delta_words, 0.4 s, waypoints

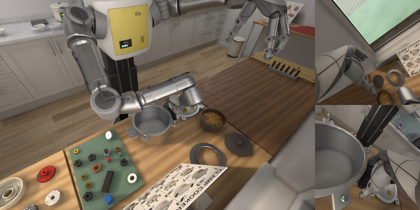R 92 610 544, 0 100 0, -48 0 88, 97, tips 9 -6 133, 26 108 135, 7 107 135, -11 45 65. L 256 167 407, 0 100 0, -61 0 79, 104, tips 9 10 133, 25 -112 135, 6 -113 135, -11 -113 131. Base. Camera 703, 1 71 71, 100 -2 0

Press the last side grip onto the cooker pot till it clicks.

R left 9 up 57 near 10 cw 1 close 3t500501500i500499500m499499500r500499507 L right 0 B500500500
